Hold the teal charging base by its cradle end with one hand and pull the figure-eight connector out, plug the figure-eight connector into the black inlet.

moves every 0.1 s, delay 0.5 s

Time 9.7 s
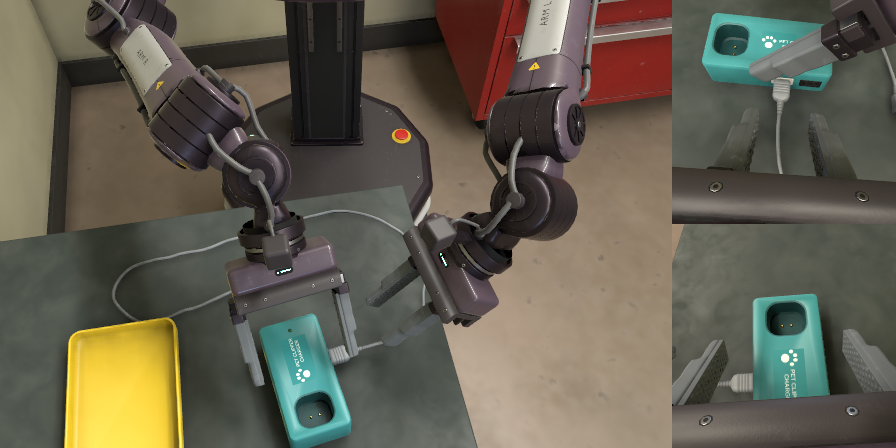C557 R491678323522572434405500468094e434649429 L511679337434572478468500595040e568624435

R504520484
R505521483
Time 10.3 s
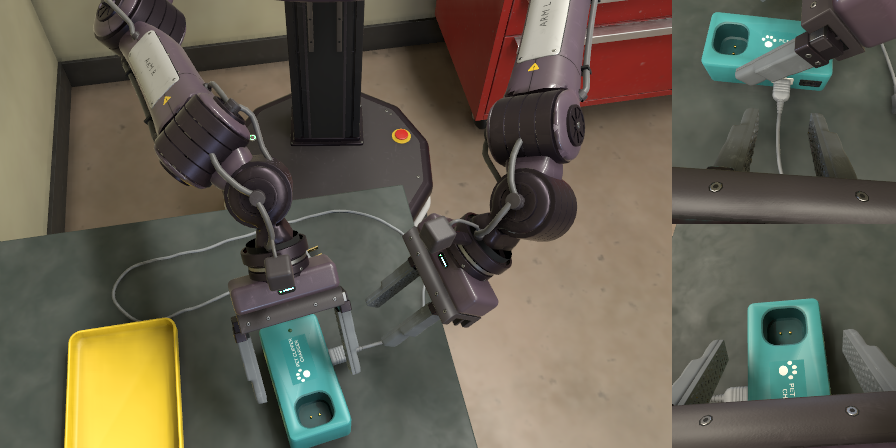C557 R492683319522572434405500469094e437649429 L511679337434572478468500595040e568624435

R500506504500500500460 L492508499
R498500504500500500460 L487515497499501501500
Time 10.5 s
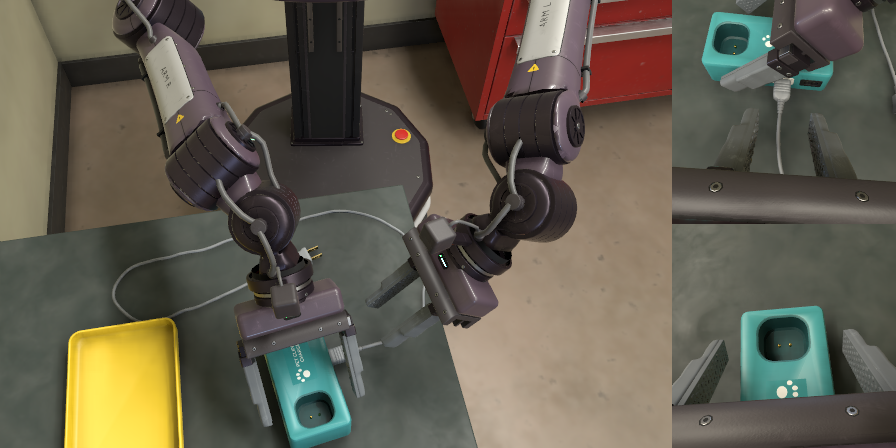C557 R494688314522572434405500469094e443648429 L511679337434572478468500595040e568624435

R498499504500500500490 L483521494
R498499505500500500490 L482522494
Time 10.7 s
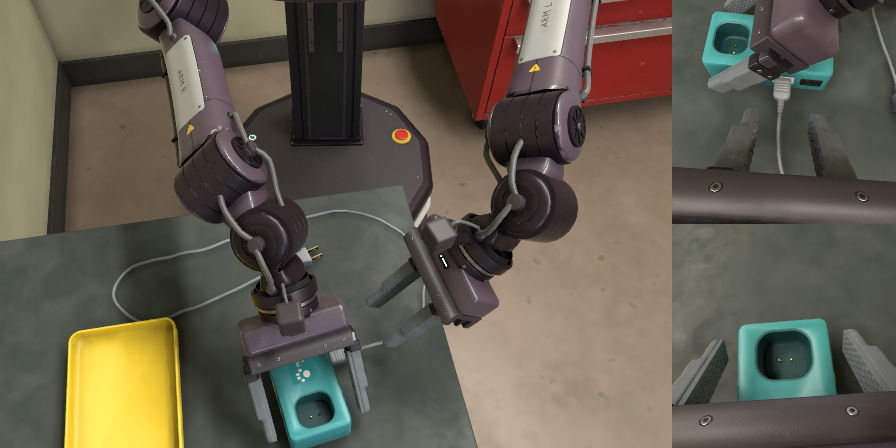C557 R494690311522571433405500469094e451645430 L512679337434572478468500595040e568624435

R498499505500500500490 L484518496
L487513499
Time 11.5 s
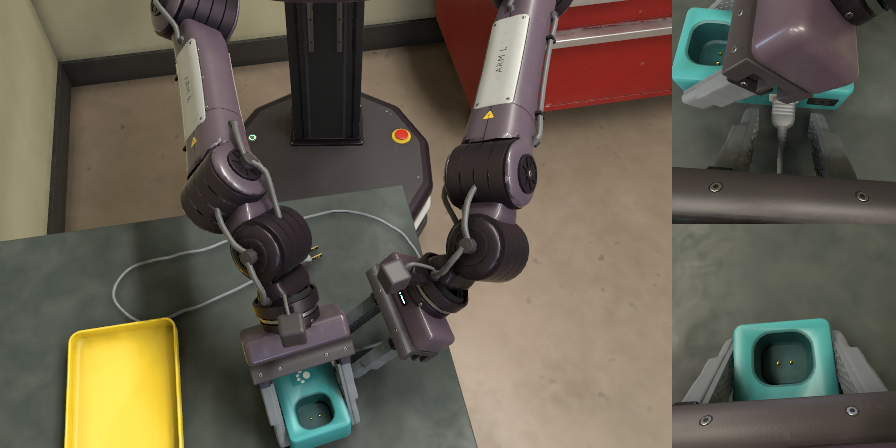C557 R495692310522572434405500469070e455644431 L501692333434571478469500595040e558634431

hold
hold
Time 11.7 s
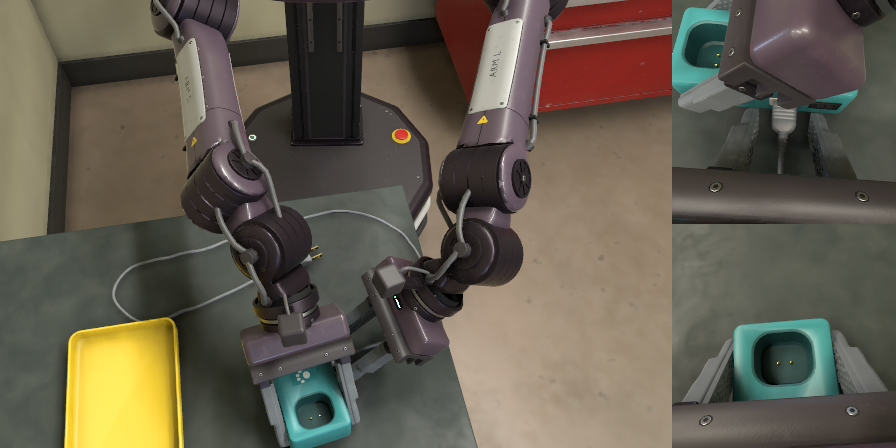C557 R495692311522572434405500469070e455644431 L500693332434571478469500595040e556636431

hold
hold
hold
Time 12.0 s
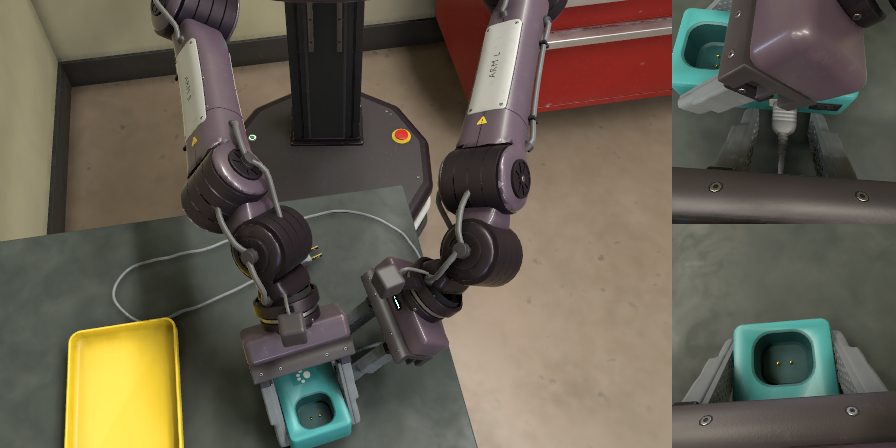C557 R495692311522572434405500469070e455644431 L500693332433571478469500595040e556636431

hold
hold
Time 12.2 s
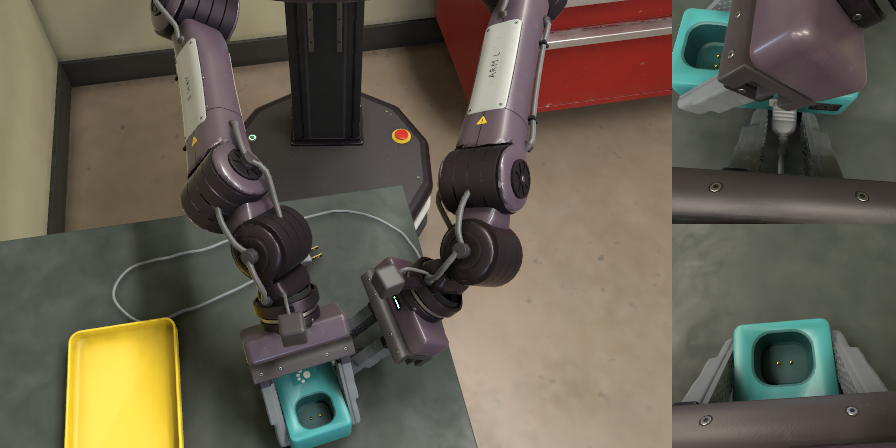C557 R495692311522572434405500469070e455644431 L500693332433571478469500595020e556636431

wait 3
L500499504
hold
hold
R497499505 L501500504
Re496506499 L503500504
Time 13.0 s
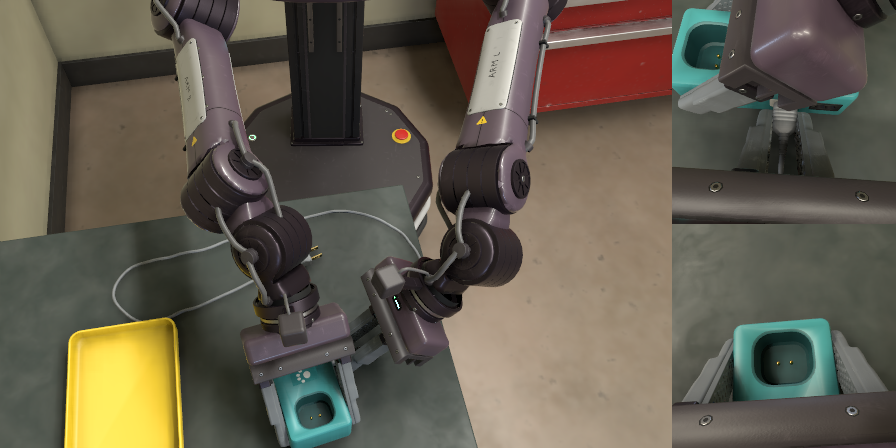C557 R495692311522572434405500469070e455644431 L500693332434571478469500595018e556636431

R496499505 L506499504
R494499504 L508499504500500499500
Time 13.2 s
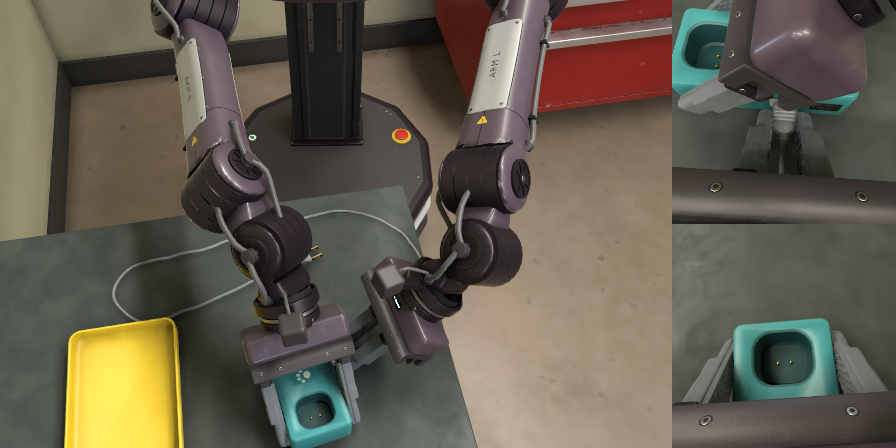C557 R495692311522572434405500469070e455644431 L500693332434571478469500595018e556636431

Re495506499 L510499504
R491499503499499501500 L512499505
L514499505
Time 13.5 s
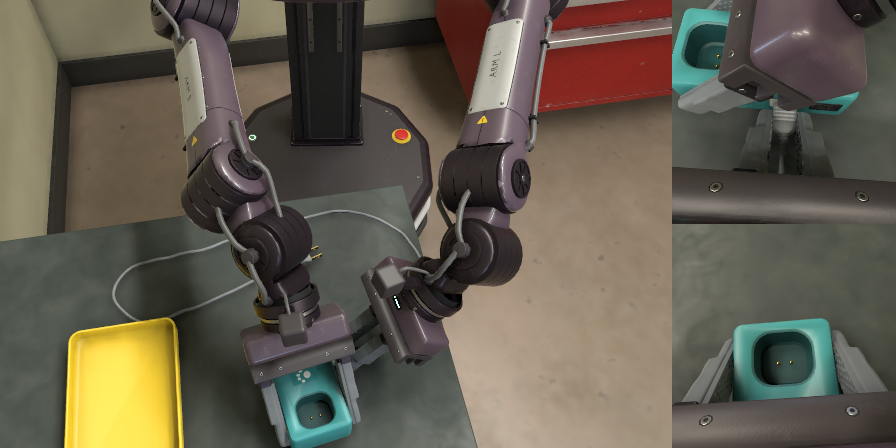C557 R495692311522572434405500469070e455644431 L500693332434571478469501595018e556636431

R490499503 L515499506
R494499504e498501499 L512499506
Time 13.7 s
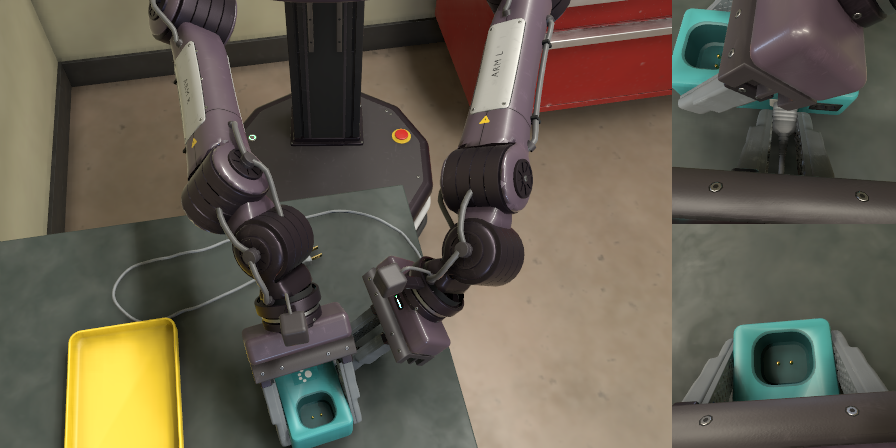C557 R495692311522572434405501469070e454646431 L501693332433571478469501595018e557635431

R501499505e501503500 L504499505
R502499505e502504501 L501500505
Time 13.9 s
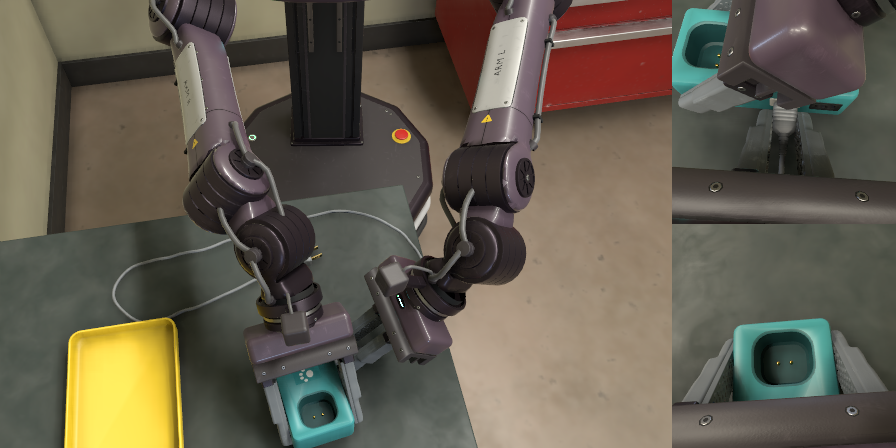C557 R496692311522572434405501470070e453648430 L502692333433571478469501595018e558635431

R502499505500501499500e502505502 L501500506500500501500
Re502503501 L500500509
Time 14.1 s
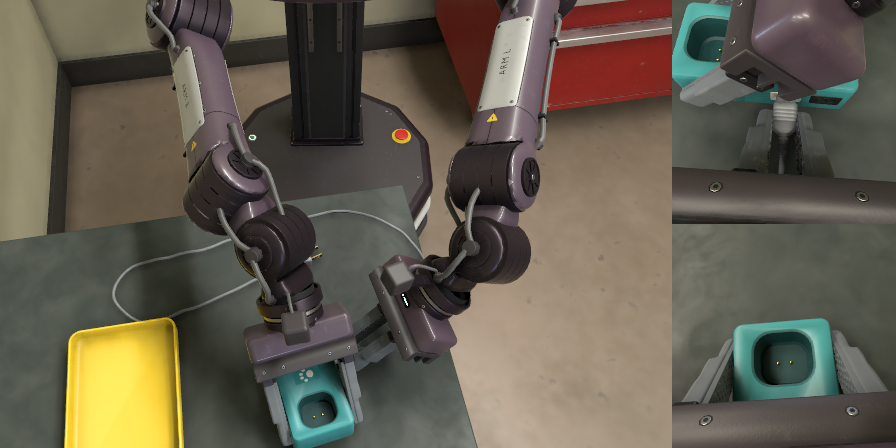C557 R494692310521572434405500470070e452648430 L504693333434572478469501595018e561634432

L500500512
L497499514
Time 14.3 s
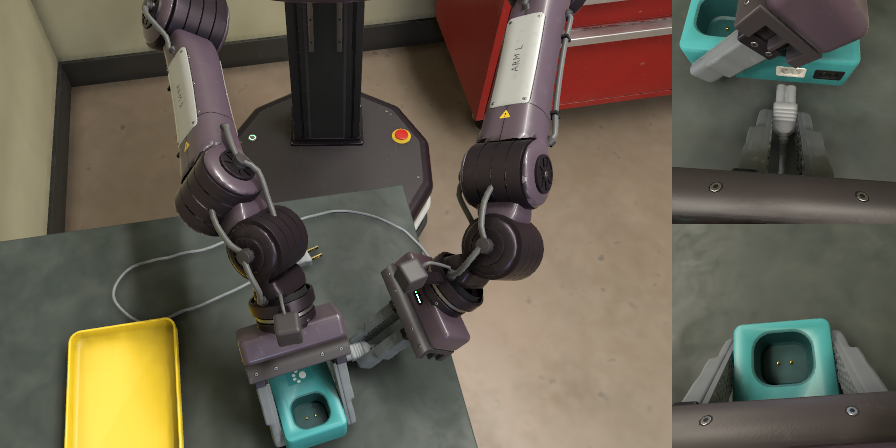C557 R494692311522572434405500469070e451649430 L506692334434572478469501595018e562634432

L495498514
L494499512
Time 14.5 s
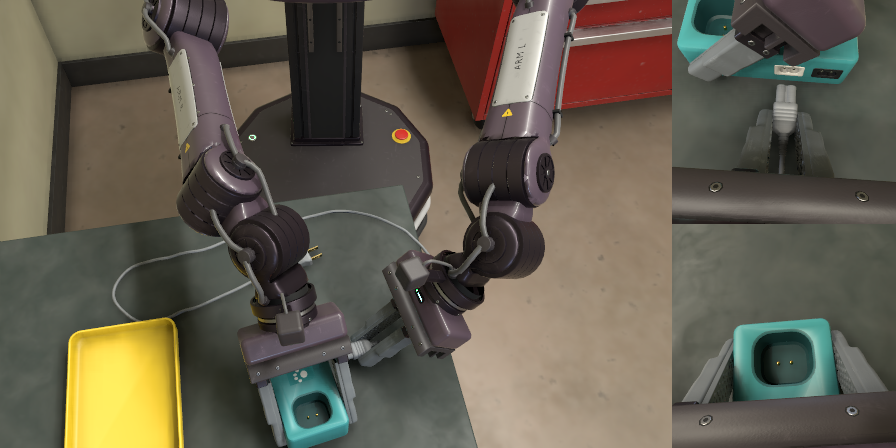C557 R494692311522572434405500468070e451650430 L506693335434572478469501595018e563633432

L493499509500500500500
L494499506
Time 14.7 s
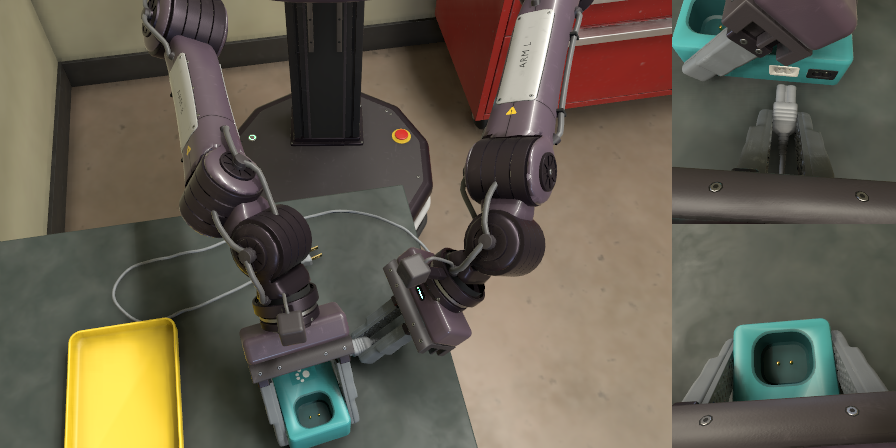C557 R495692311522572434405500469070e451651430 L506693336433571478469500595018e566633433

L495499504
L497499501
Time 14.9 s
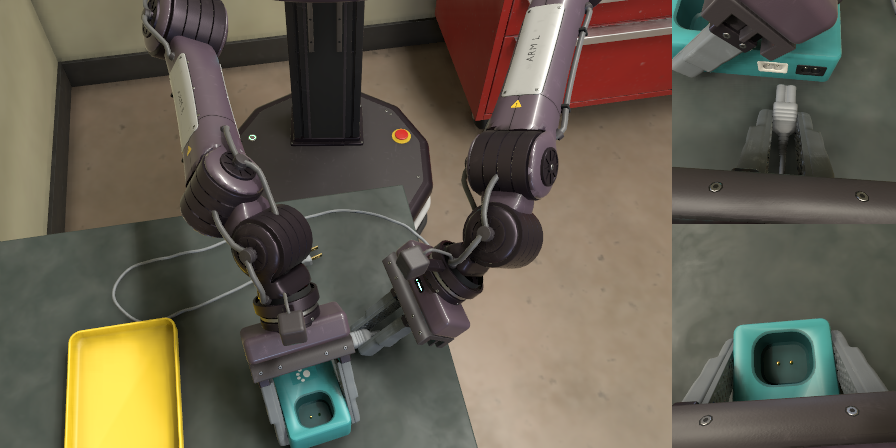C557 R495692311522572434405500469070e451651430 L506693339433571478469500595018e571631434

L497499501
hold
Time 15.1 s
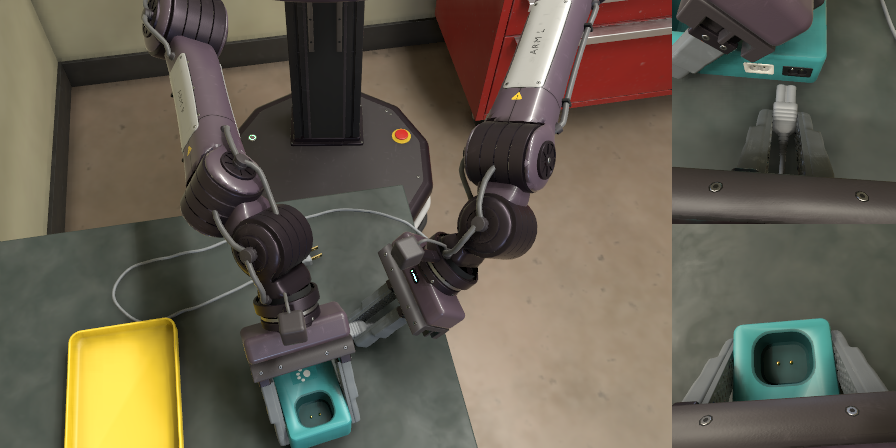C557 R495692311522572434405500469070e451651430 L505693341433571478469500595018e572630435

hold
hold
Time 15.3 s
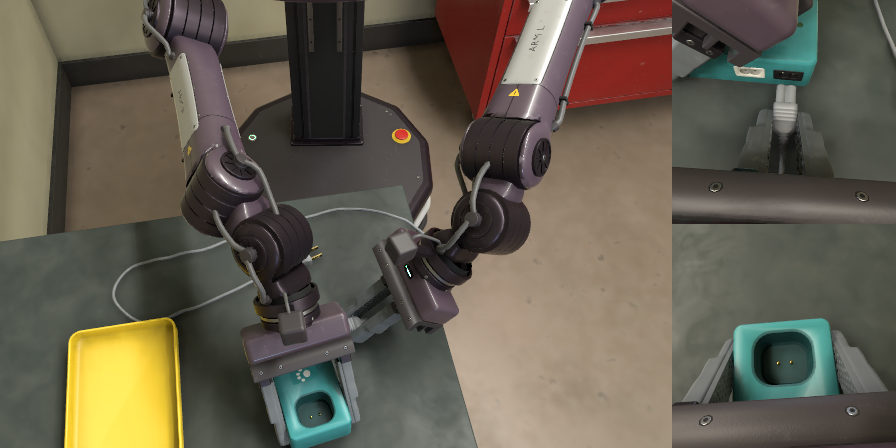C557 R495692311522572434405500469070e451651430 L503693342433571478469500595018e572630435

hold
hold
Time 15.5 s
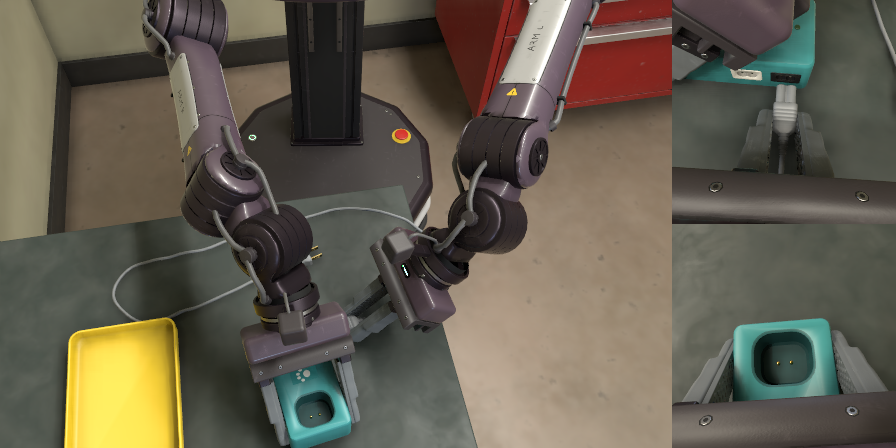C557 R495692311522572434405500469070e451651430 L503693342433571478469500595018e572630435

L500499500
hold
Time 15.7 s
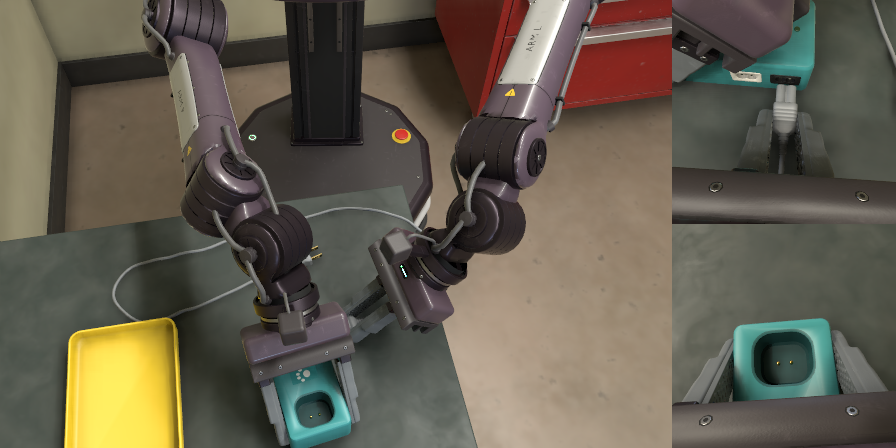C557 R495692311522572434405500469070e451651430 L502693342433571478469500595018e571630435

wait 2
L498499502
L496499501
L495499501
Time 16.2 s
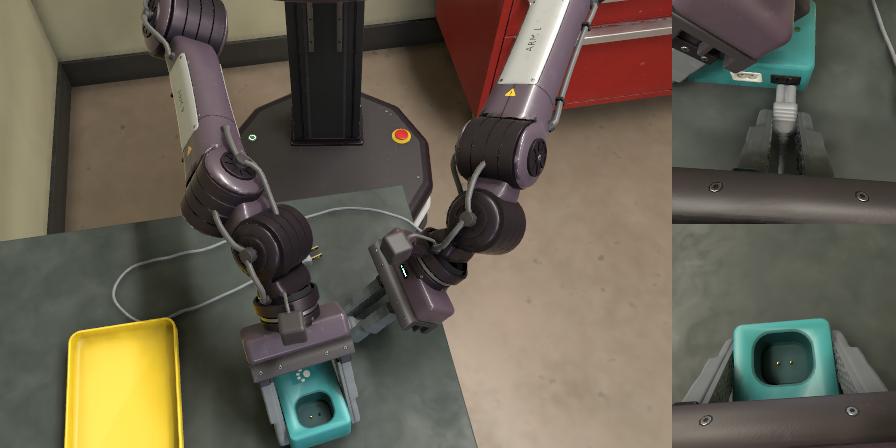C557 R495692311522572434405500469070e451651430 L502693342433571478469500595018e571630435

L494499501
R500499505 L494499500
L493499500
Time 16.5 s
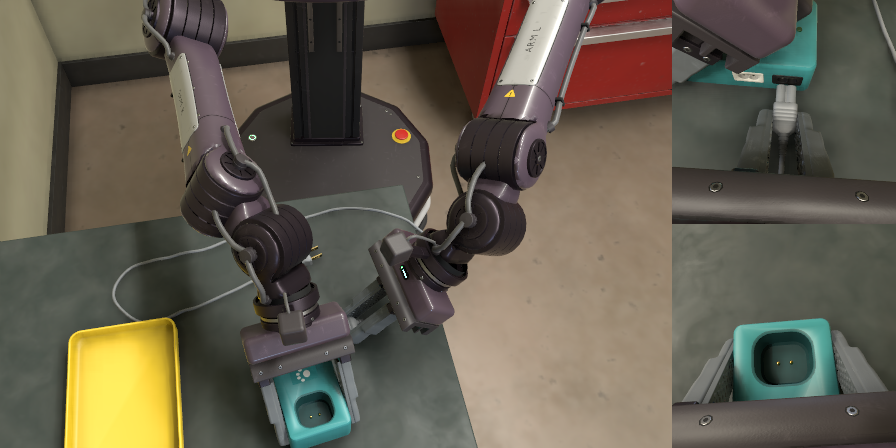C557 R495692311522572434405500469070e451651430 L502693342433571478469500595018e571630435

hold
hold
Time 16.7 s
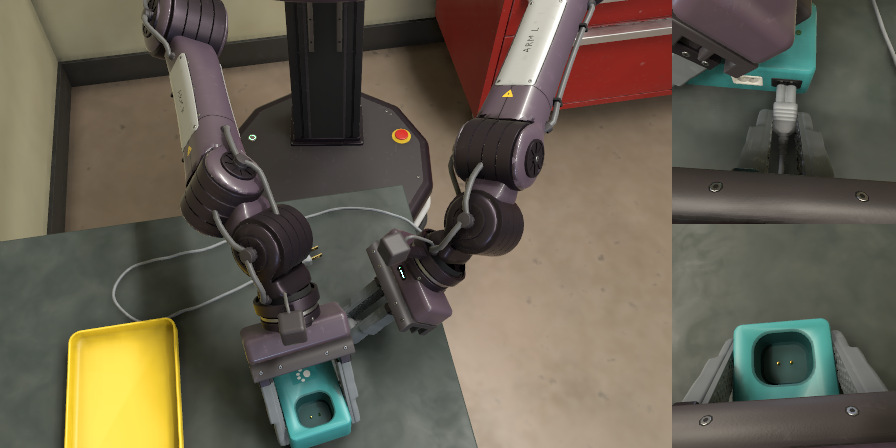C557 R495692311522572434405500469070e451651430 L501693341433571478469500595018e571630434

L497499501500500500500
hold
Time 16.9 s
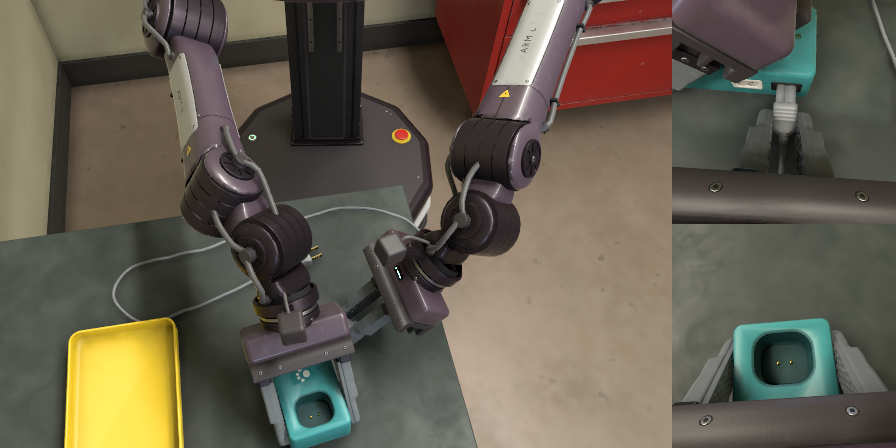C557 R495692311522572434405500469070e451651430 L500693341433571478469501595018e570631434

hold
R502498504500502500500 L495500501
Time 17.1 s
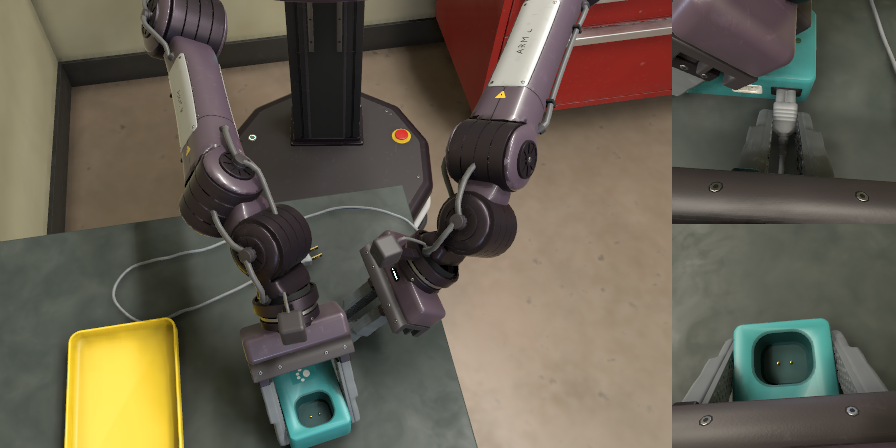C557 R495692311522572434405500468070e450651430 L500693341433571478469500595018e569631434

R503498505500503499500 L492500500
R504498505500503499500 L490500500
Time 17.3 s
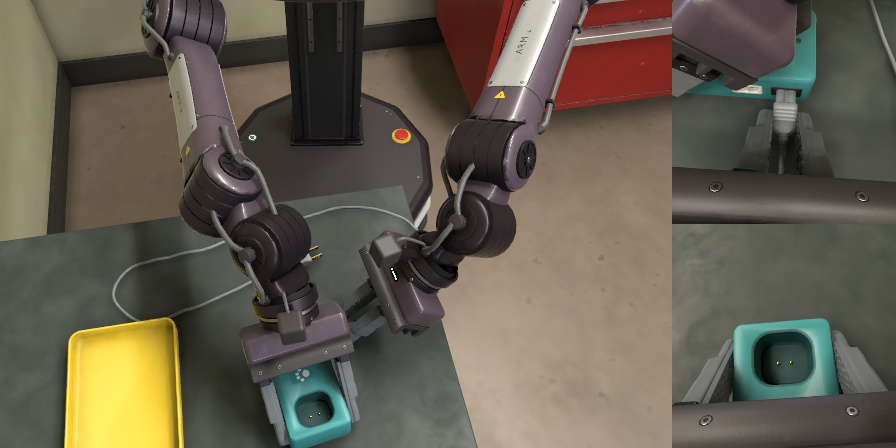C557 R495692311522572434405500468070e450651430 L500693341433571478469500595018e569631434

R506498505500503499500 L489500501
R507498506500504499500 L489500501499501501500
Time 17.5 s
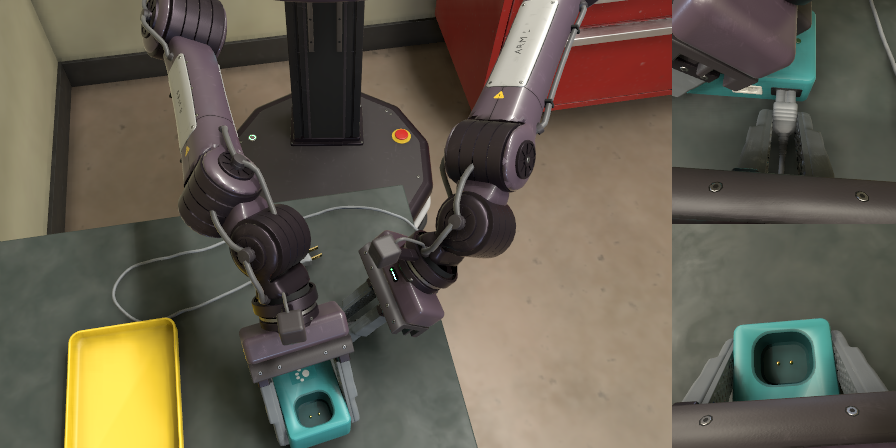C557 R495692311522572434405500468070e450651430 L500693341433571478469500595018e568631434

R508498506 L488500501
L489500501
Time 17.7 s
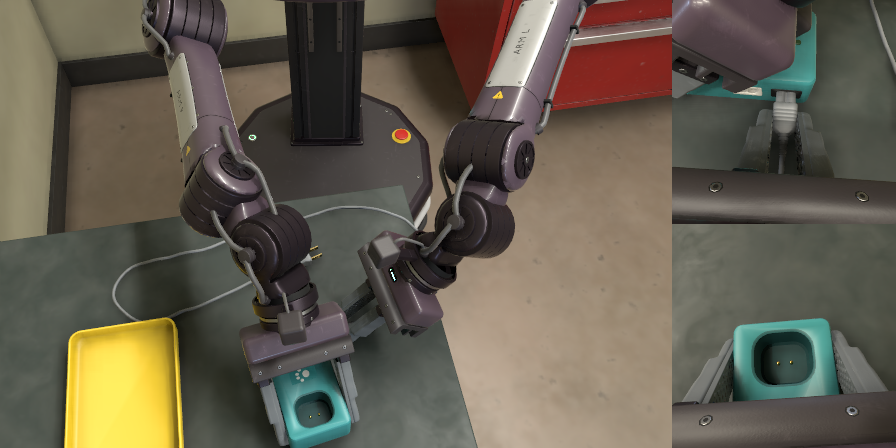C557 R495692311522572434405500469070e451651430 L499693341434571478469500595018e568631434

R508498506500505498500 L490500502
L490500502500500501500
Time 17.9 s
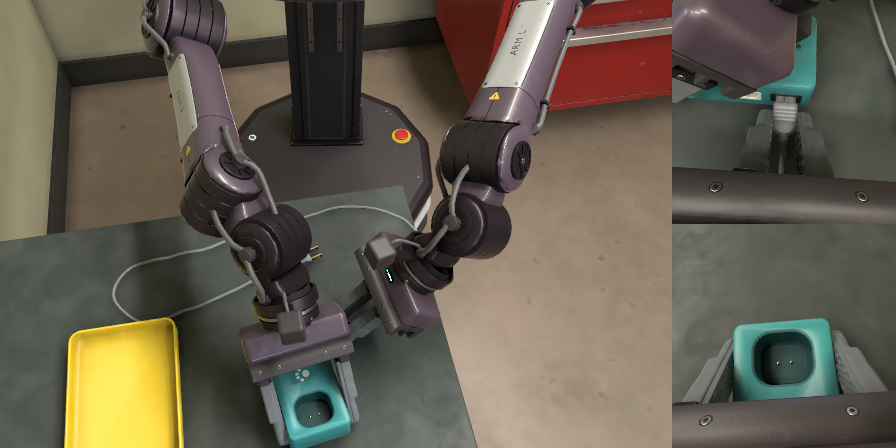C557 R495692311522572434405500469070e450651430 L498693341434572478469500595018e567631433

R508498505
R506498504500503499500 L494500501
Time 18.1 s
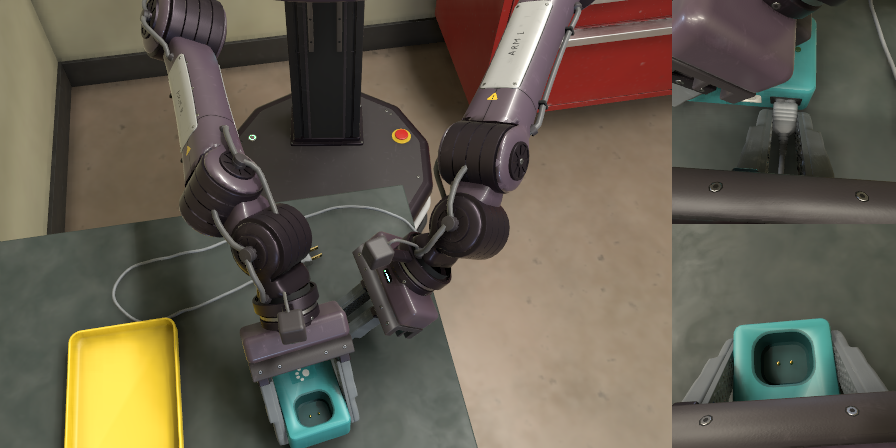C557 R495692311521572434405500469070e450652430 L497693340433571478469500595018e566631433

R503498504500501499500 L497500501500500500500
R500499503500500500500 L499499501
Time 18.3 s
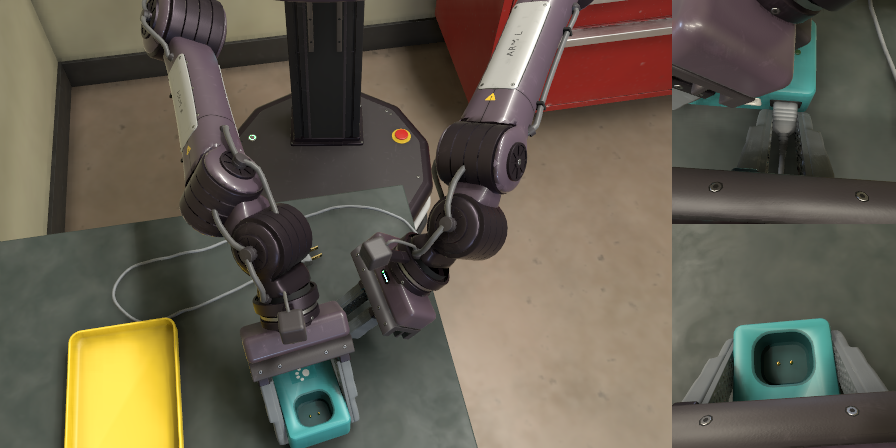C557 R494692311521572434405500470070e450652430 L497693340433571478469500595018e566631433

R498499503500499500500 L501499501
L502499502
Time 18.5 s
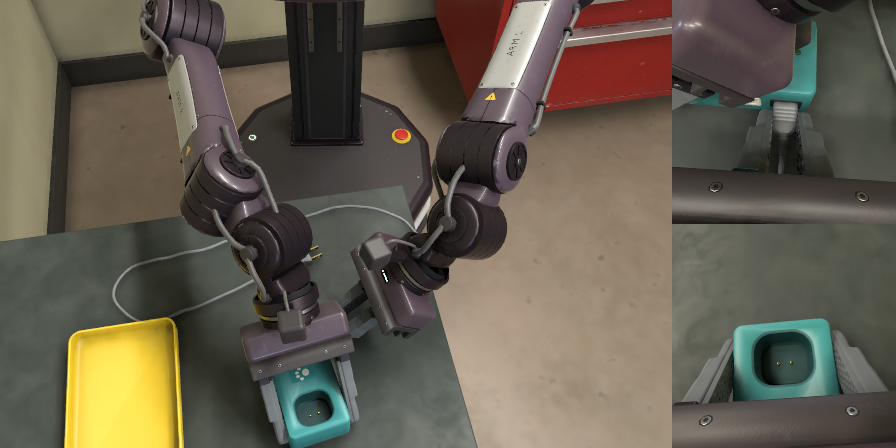C557 R495692311521572434405500470070e450652430 L497693340433571478469500595018e566631433

R497499504
hold
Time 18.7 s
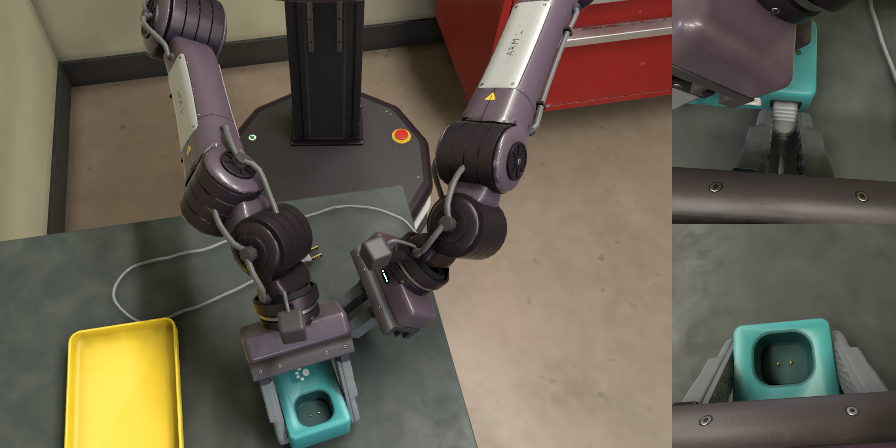C557 R495692311522572434405500469070e450652430 L497693340434571478468500595018e566631433

hold
R498499504 L501499502
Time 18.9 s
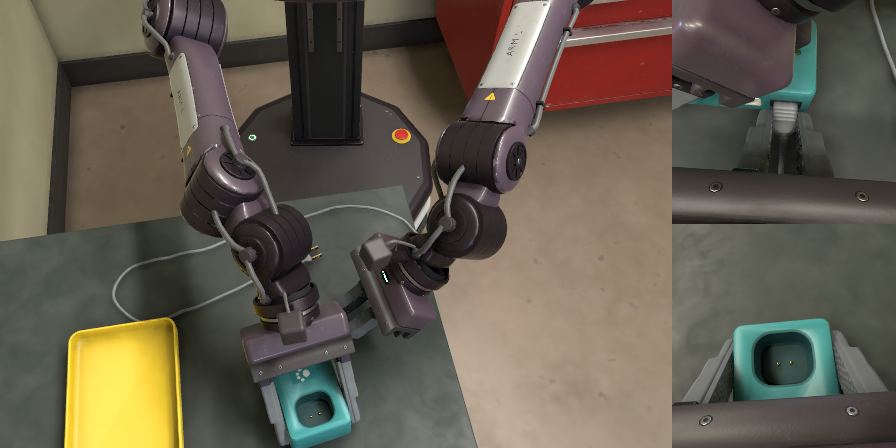C557 R495692311522572434405500469070e451651430 L497693340434571478468500595018e566631433

R498499504500500500524 L500500502500500500515
hold
hold
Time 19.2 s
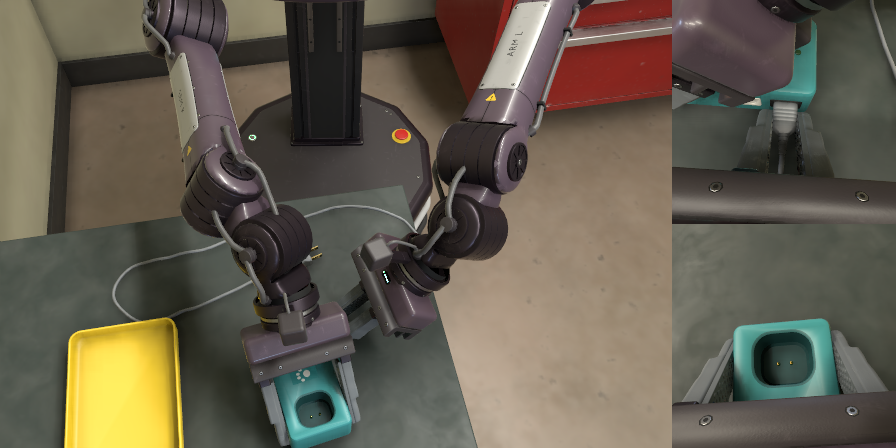C557 R495692311522572434405500469070e451651430 L497693340433571478469500595018e566631433

hold
hold
hold
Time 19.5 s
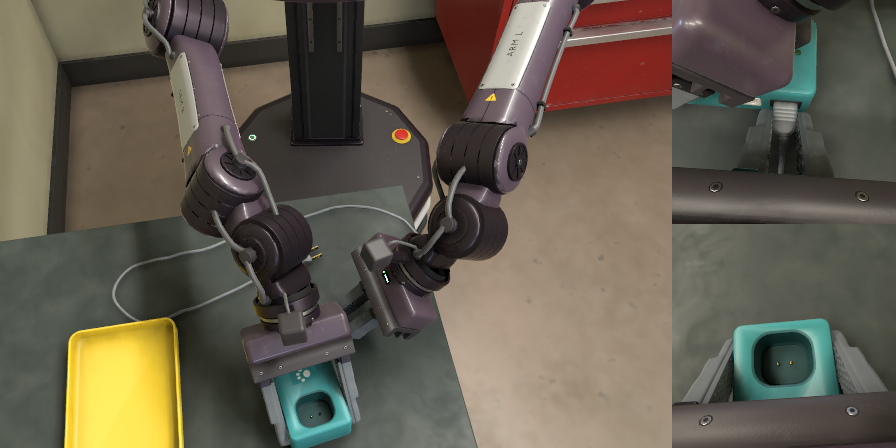C557 R495692311522572434405500469070e451651430 L497693340433571478469500595018e566631433

R499498505 L500497502
R498494507 L503493503
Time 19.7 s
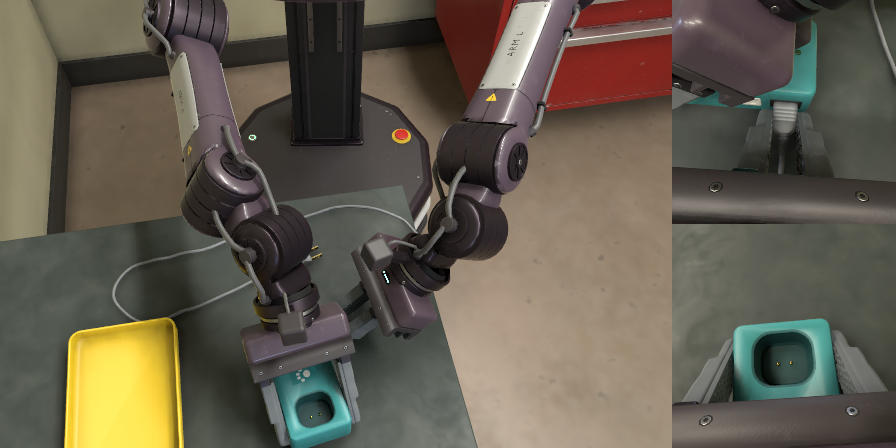C557 R495692311522572434405500469082e451651430 L497693340433571478469500595018e566631433

R497489511 L508488505
R495482515 L514481507
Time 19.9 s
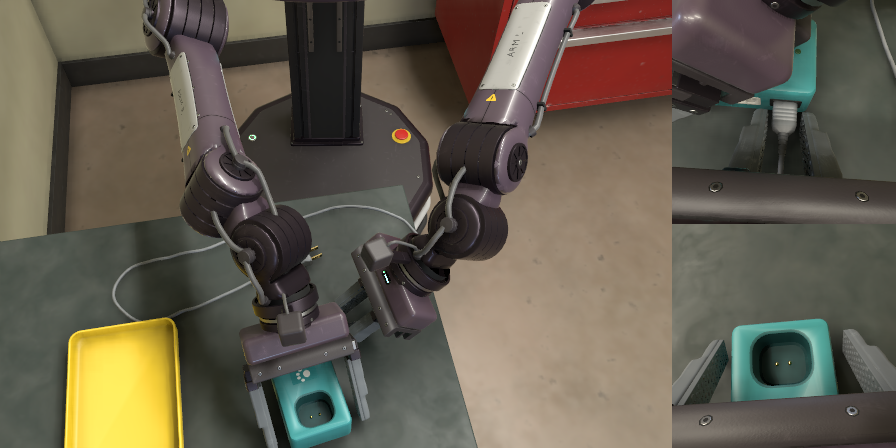C557 R495692311522572434405500469094e451651430 L497693340433571478469500595033e566632433

R494477518 L519475508
R494472521 L520472508e512484508
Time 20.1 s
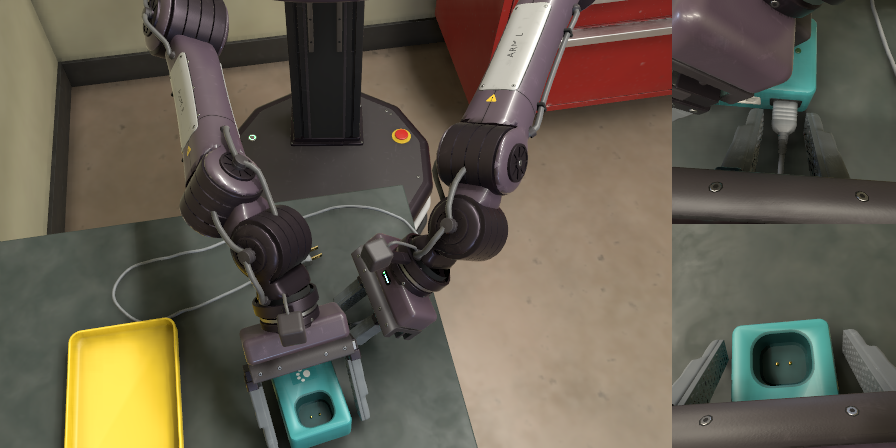C557 R495692311522572434405500469094e451650430 L497693340433571478469500595033e566632433

R494469523 L519474508
R493471521 L515480506
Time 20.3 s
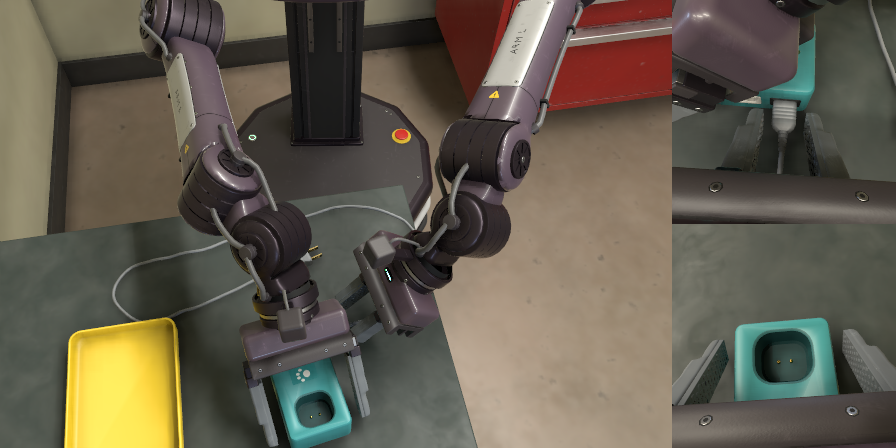C557 R495690312522572434405500469094e450652430 L498691341433571478469500595033e567631433

R494475517 L509488504
R496483512 L504494502
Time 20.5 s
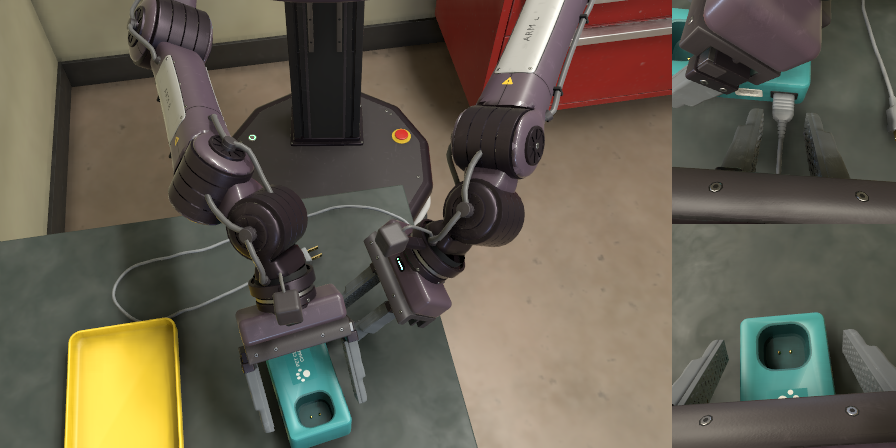C557 R493685316522572434405500469094e443656430 L503685342433571478469500595033e572627436

R497488508
R498494505
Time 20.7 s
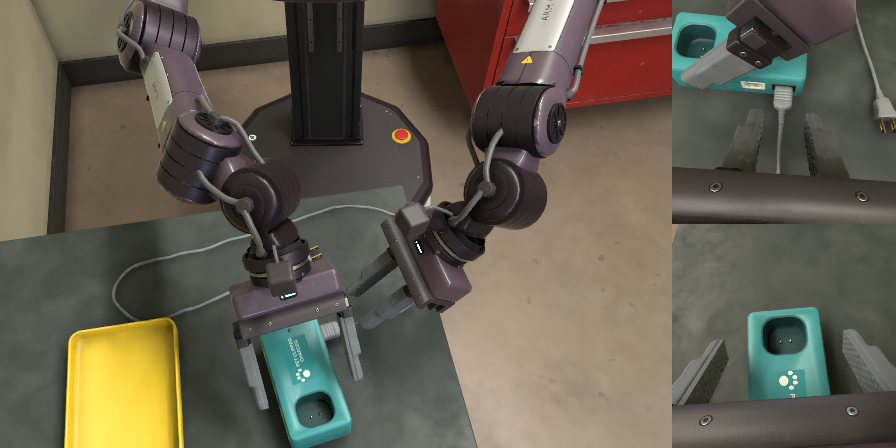C557 R492678321522571434405500469094e440658430 L508679344433571478468500595033e576622438

hold
hold
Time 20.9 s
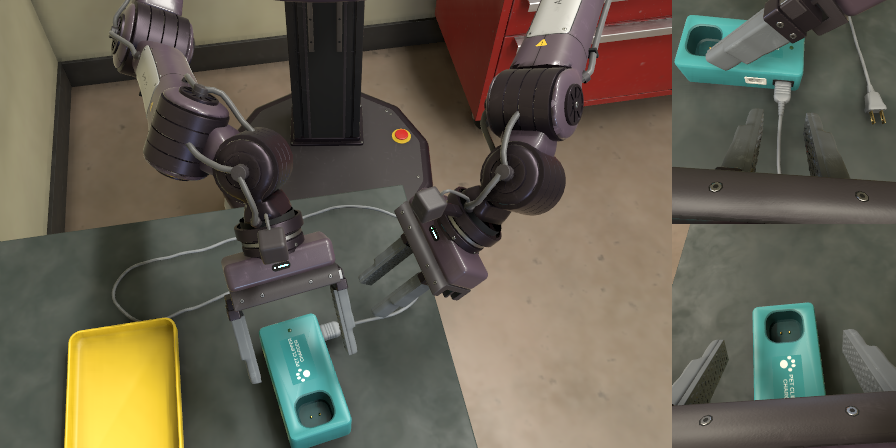C557 R491674324522571433405500469094e439659430 L510677344433571478468500595033e576622439

hold
hold
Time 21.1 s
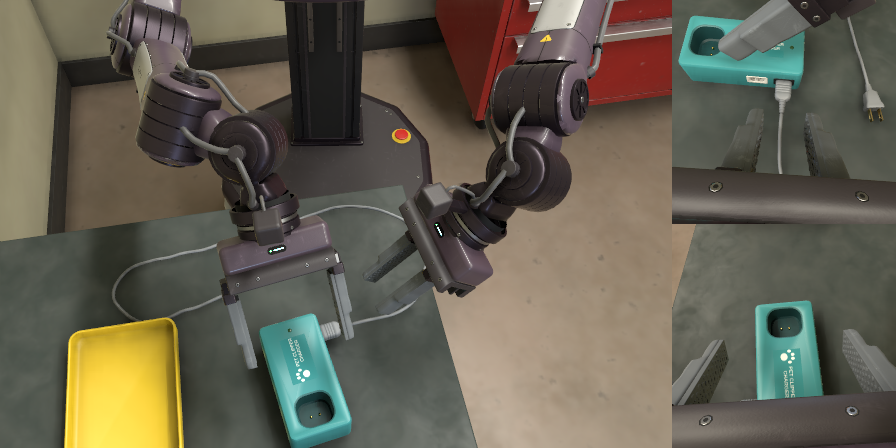C557 R490670326522572434405500469094e438658430 L510676345433571478469500595033e577621439

hold
hold
